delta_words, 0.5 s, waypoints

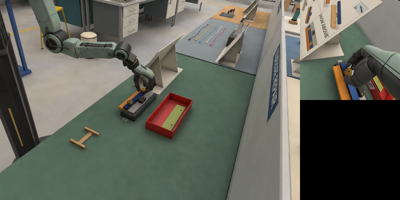R 25 637 1012, 0 100 0, 97 0 24, 30, tips 19 31 148, 30 81 150, 8 80 150, -14 49 77. Base. Camera 712, 6 57 82, 100 -10 0

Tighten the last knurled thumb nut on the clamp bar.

R right 1 down 1 ccw 39t500500500i500500500m500500500r500499501 B500500500
